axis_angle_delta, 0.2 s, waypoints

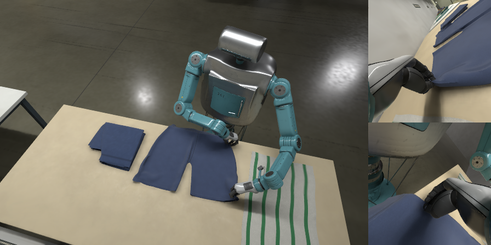R 275 103 833, 2 -4 -100, -52 85 -5, 5, tips 16 41 121, 21 58 123, 4 63 124. L 566 247 864, 16 -20 -97, -61 75 -25, 0, tips 9 -44 122, 21 -51 124, 3 -57 125. Base. Camera 1009 187 1951, -53 -29 -80, -49 87 1

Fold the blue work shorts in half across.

right position: 0.1 -0.2 0.0; rotation: -0.85 -0.53 -0.02 1.3; gripper: 0.0; thumb: 0.0 0.2 0.0; index: 0.0 -0.3 0.0; middle: 0.0 -0.4 0.0
left position: 0.1 0.0 0.0; rotation: 0.08 0.04 -1.00 0.3; thumb: 0.9 -2.4 -1.2; index: -0.2 1.6 -0.8; middle: 0.2 1.2 -0.6
base: 0.0 0.0 0.0
